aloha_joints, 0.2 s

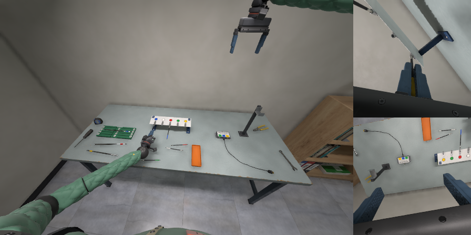R joints 124 47 -108 92 -67 97 -137, 800 -296 742, 0 0 -100, 0 100 0, 110. L joints 16 41 -50 98 -60 -36 141, 800 243 119, 99 -12 -7, 5 80 -60, 5. Torso joints 914. Camera 147 4 881, 74 3 -67, 4 -100 0
[0.288, 0.720, -0.870, 1.715, -1.044, -0.633, 2.462, 0.05, 2.171, 0.812, -1.879, 1.608, -1.168, 1.692, -2.383, 1.00, 0.914]

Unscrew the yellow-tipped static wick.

[0.237, 0.685, -0.789, 1.710, -1.086, -0.579, 2.701, 0.15, 2.171, 0.812, -1.880, 1.608, -1.168, 1.692, -2.383, 1.00, 0.914]
